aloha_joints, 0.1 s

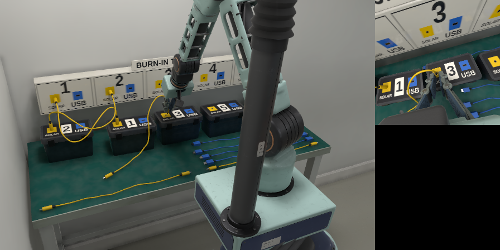R joints -21 25 -13 124 11 -2 0, 570 64 160, 55 0 -84, 0 -100 0, 10. Torso joints 341. Camera -530 473 795, 78 -35 -52, -39 -92 4
[-0.365, 0.445, -0.230, 2.169, 0.183, -0.037, 0.002, 0.08, 0.341]

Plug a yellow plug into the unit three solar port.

[-0.359, 0.471, -0.223, 2.128, 0.181, -0.026, 0.001, 0.00, 0.341]
